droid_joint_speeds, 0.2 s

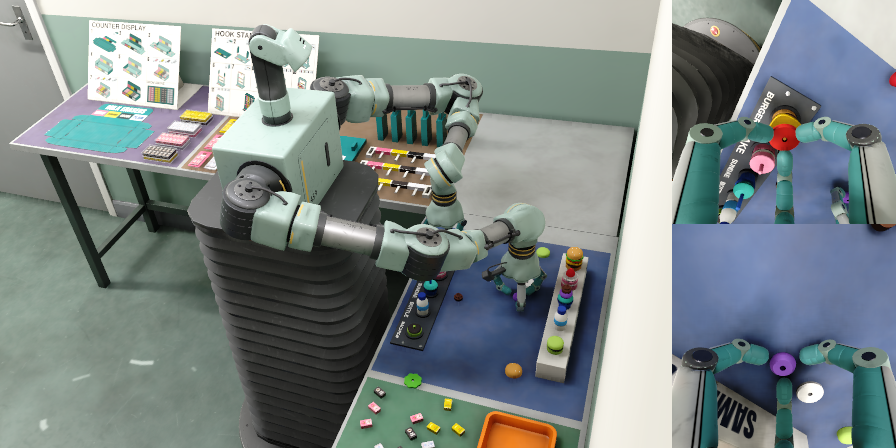R joints 72 -9 -92 49 -133 94 106, 546 88 3, 0 0 -100, -26 97 0, 38, tips 0 -27 133, 24 14 133, -23 14 133. L joints 74 45 -99 132 -144 101 119, 341 180 48, 0 0 -100, 50 86 0, 28, tips 0 23 133, 19 -10 132, -19 -9 133. Torso joints 390. Base. Camera 732 -1162 1262, -36 69 -62, 92 37 -11

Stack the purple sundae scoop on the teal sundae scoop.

[0.00, 0.00, 0.00, 0.00, 0.00, 0.00, 0.00, 0.81, 0.000, 0.015, 0.000, -0.010, -0.005, 0.000, 0.010, -0.007, 0.000, -0.09, -0.01, -0.03, -0.06, -0.08, -0.06, 0.00, 0.91, 0.000, 0.000, 0.000, 0.000, 0.000, 0.000, 0.000, 0.000, 0.000, 0.000, 0.000, 0.000, 0.00]
